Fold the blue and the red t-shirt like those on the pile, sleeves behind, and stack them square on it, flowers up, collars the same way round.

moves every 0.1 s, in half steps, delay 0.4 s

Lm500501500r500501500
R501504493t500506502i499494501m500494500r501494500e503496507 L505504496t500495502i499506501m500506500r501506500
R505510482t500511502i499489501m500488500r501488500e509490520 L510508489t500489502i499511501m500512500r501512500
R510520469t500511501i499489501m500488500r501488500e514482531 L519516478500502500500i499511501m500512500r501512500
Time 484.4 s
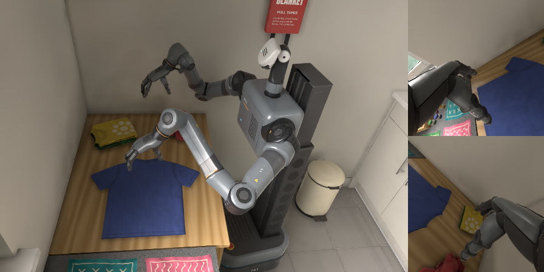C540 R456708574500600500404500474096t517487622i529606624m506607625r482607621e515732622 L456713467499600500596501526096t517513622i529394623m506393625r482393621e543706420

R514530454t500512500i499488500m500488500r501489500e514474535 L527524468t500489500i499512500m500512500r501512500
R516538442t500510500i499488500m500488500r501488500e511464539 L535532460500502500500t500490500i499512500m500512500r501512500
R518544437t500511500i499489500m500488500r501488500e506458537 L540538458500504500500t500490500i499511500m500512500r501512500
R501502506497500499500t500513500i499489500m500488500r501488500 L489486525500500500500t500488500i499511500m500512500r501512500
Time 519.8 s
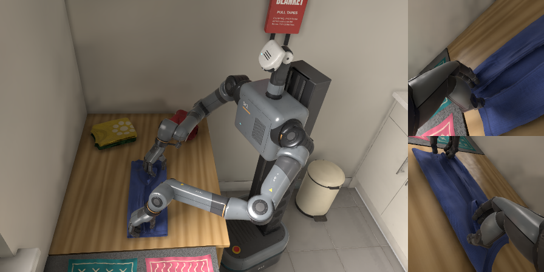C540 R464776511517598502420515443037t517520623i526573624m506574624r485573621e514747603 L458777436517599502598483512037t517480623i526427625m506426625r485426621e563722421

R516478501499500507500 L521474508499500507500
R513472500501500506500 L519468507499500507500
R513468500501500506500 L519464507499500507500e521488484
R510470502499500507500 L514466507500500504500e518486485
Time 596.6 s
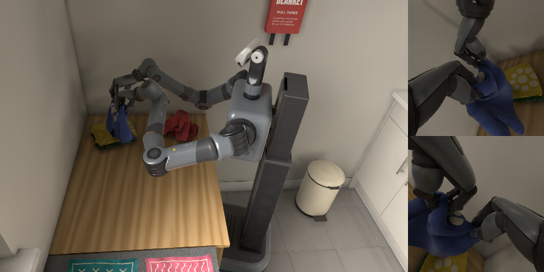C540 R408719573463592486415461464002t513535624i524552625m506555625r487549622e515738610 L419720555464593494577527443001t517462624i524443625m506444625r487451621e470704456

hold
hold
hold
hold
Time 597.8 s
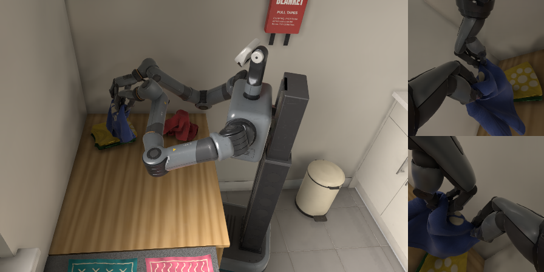C540 R408720574463592486415461464002t513535624i524552625m506555625r487549622e515738610 L419720555464593494577527442001t517462624i524443625m506444625r487451621e470704456

hold
hold
hold
R496498500 L496498500
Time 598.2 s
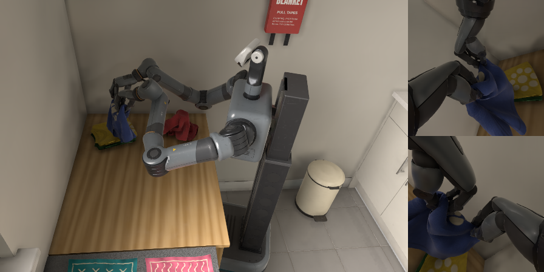C540 R408720574463592486415461464002t513535624i524552625m506555625r487549622e515738610 L419720555464593494577527442001t517462624i524443625m506444625r487451621e470704456

R490498502 L490498502
R485498505 L482498504
R478498505500502500500 L476498506500502500500
R473498508 L472498506
R471498509501502502500 L470496507501502502500
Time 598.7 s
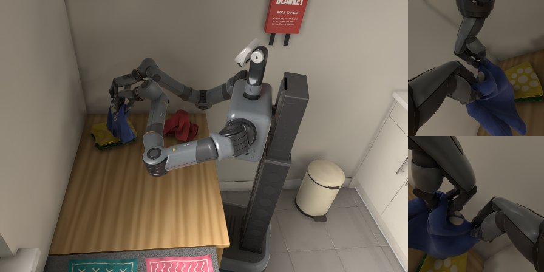C540 R407719574463592486415461464002t513535624i524552625m506555625r487549622e514738610 L418719555464593494577527442001t517462624i524443625m506444625r487451621e470704456

R469496510 L468496506503502501500
R468498508501502502500 L466498507
R468498508 L468500506500502500500
R468500508501502502500 L468500508501504502500
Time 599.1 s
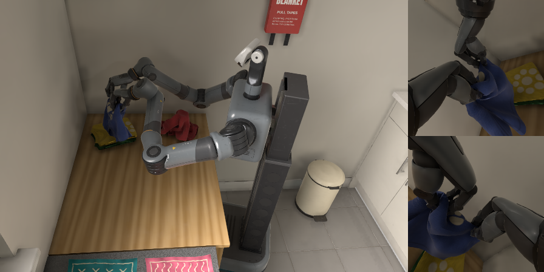C540 R402719575463592487415461465002t513535624i524552625m506555625r487549622e512736610 L412719556464593494577526442001t517462624i524443625m506444625r487451621e469704458

R468498508 L468498508
R470498507500502500500 L468498506
R470498507500504500500 L468498506500502500500
R468500508 L468500506
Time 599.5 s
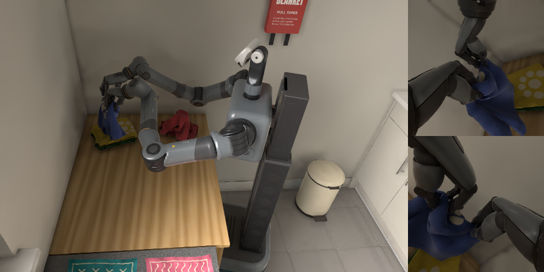C540 R395719577462592487415460465002t513535624i524552625m506555625r487549622e508732608 L405719558463593496576527441001t517462624i524443625m506444625r487451621e469703461

R466500507501502502500 L467500504501502502500
R466498507 L466500507503502501500e497488512
R465500505502502499500 L463500506
R461502507 L459498506502502499500
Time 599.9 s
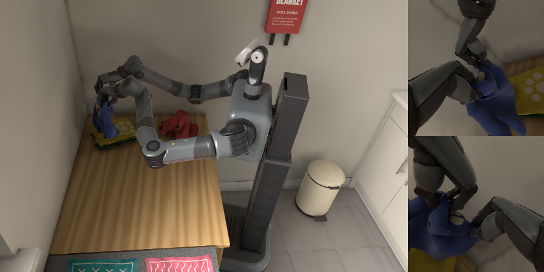C540 R388719578462592488414461467002t513535624i524552625m506555625r487549622e504728607 L398719559463593496575527440001t517462624i524443625m506444625r487451621e468702464

R459502506 L459502506502502499500
R459502506502502499500 L459502506
R463502506 L460504505502500499500
R467502504503502501500 L465502505502502499500
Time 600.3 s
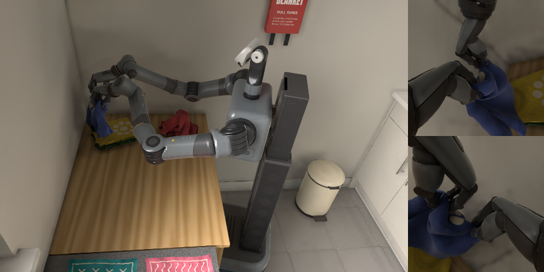C540 R380719580462592490414461467002t513535624i524552625m506555625r487549622e500723605 L390719561463593498574528439001t517462624i524443625m506444625r487451621e467700467

R471504504 L471502504502502499500
R478506505502500499500 L479504503
R489510505 L488508503503500501500
R496514502502502499500 L495516504502500499500
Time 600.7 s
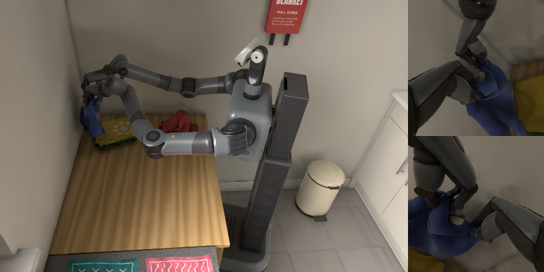C540 R371720581463592491413462467002t513535624i524552625m506555625r487549622e494715601 L381720562464593499574528439001t517462624i524443625m506444625r487451621e467699473

R501526502 L499526503502500499500
R501534502502500499500 L501534502502500499500
R502536504501500497500 L503538503501500497500
R504532505501500497500 L505534506501502497500
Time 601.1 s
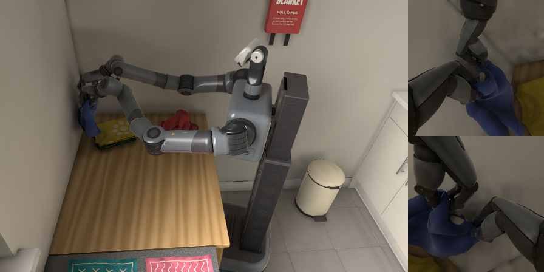C540 R367721582463593492413463467002t513535624i524552625m506555625r487549622e491709598 L377721563465594501574528439001t517462624i524443625m506444625r487451621e467698477

R510528508 L510528507
R516526510501500497500 L514526507501500497500
R520524511 L520524511
R523524512501500497500 L523522512501500497500
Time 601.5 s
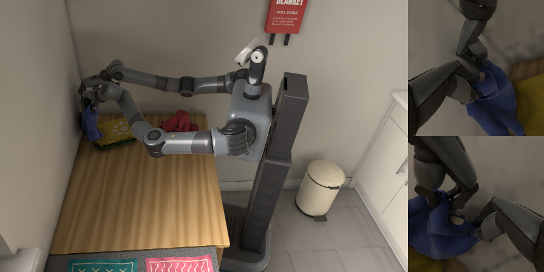C540 R367729583465593493412465467002t513535624i524552625m506555625r487549622e492711597 L377729564466594502574528439001t517462624i524443625m506444625r487451621e467701478

R523520512 L524520509
R522514510502500499500 L522516510502500499500
R519510509 L519510507502500499500e499504494
R514508507501502497500 L514508507
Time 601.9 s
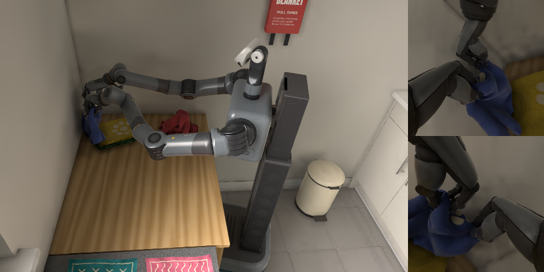C540 R371735585466594494412466467002t513535624i524551625m506555625r487549622e494716599 L380735566468595503574527439001t517462624i524443625m506444625r487451621e468705478

L506502504
hold
hold
hold
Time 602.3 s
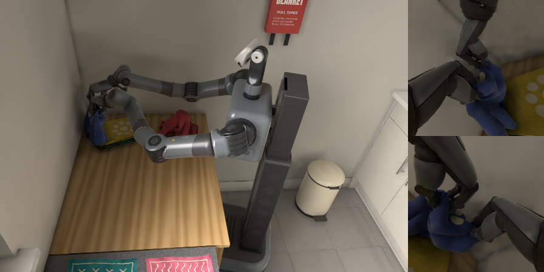C540 R375738587467594495411467467002t513534624i524551625m506555625r487549622e498722602 L385738568468595504574527439001t517462624i524443625m506444625r487451621e469707476

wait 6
R503502503 L504502500
R506504504 L508504503499500498500
R511506506502500499500 L511506506
R514508507 L514508507502500499500
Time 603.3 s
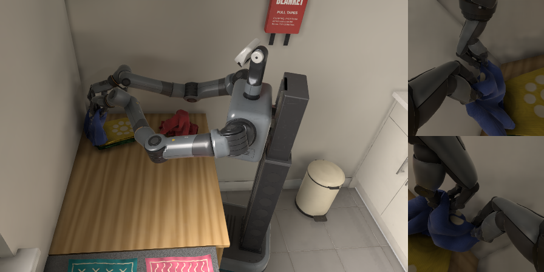C540 R376738587468595495411468467002t513534624i524551625m506555625r487549622e498722603 L385738568468595504574527439001t517462624i524443625m506444625r487451621e469707476

R518512510501500497500 L517512508501500497500
R518512510 L517512508501500497500
R518512510 L518514511501502497500
R518516511501500497500 L520516511
